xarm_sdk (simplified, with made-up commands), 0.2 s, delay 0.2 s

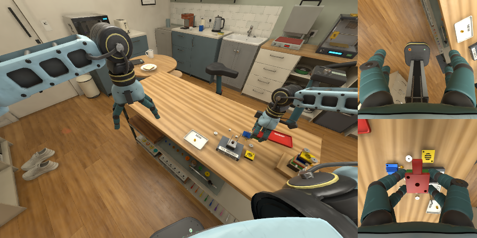R 330 -507 137, 0 1 -100, -58 81 0, 37, tips 18 -26 131, 19 27 131, -19 27 131, -19 -26 131. L 457 -2 312, 0 0 -100, 0 -100 0, 112, tips 19 66 131, 19 -66 131, -19 -66 131, -19 66 131. Base. Camera 129 -31 605, 66 -25 -71, -35 -94 0
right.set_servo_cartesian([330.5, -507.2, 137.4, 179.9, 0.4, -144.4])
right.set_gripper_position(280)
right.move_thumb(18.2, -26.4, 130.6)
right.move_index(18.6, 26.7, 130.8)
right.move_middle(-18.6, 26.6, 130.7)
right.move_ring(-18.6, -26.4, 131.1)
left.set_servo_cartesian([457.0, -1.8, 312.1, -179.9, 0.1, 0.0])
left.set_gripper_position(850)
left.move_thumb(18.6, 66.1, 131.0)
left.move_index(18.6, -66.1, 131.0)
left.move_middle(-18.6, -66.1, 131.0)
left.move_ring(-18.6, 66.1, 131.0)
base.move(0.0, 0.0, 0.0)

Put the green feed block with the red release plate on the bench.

right.set_servo_cartesian([301.9, -577.9, 56.9, 180.1, -0.1, -144.4])
right.set_gripper_position(168)
right.move_thumb(18.2, -18.0, 128.7)
right.move_index(18.6, 12.0, 127.0)
right.move_middle(-18.6, 12.4, 127.0)
right.move_ring(-18.6, -11.1, 127.1)
left.set_servo_cartesian([457.3, -1.5, 312.0, -179.9, 0.0, 0.0])
base.move(0.0, -0.1, 0.0)
